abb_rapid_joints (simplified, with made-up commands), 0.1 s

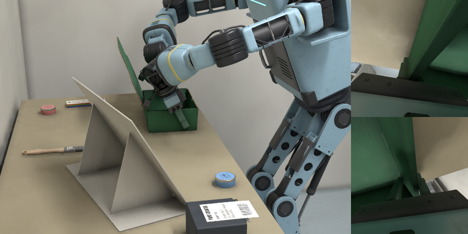R joints 104 20 -108 86 101 -85 68, 421 -109 39, -37 -13 -92, -3 -99 15, 36. L joints 100 22 -105 78 104 -86 50, 441 128 27, -44 5 -90, -9 -100 -1, 9. Torso joints 445. Base. Camera 833 1857 671, -19 -92 -33, -98 21 -1
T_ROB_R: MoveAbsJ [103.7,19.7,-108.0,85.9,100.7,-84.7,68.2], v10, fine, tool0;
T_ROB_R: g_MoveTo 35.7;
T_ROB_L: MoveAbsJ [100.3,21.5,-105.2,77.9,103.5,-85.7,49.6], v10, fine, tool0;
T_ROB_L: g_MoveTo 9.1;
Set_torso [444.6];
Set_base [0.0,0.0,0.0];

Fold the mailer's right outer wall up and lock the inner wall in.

T_ROB_R: MoveAbsJ [103.3,19.4,-108.6,85.1,100.2,-84.9,67.5], v80, fine, tool0;
T_ROB_R: g_MoveTo 0.0;
T_ROB_L: MoveAbsJ [99.2,19.8,-105.6,74.2,105.2,-87.9,47.7], v150, fine, tool0;
T_ROB_L: g_MoveTo 0.0;
Set_torso [443.5];
Set_base [-0.1,0.0,0.0];
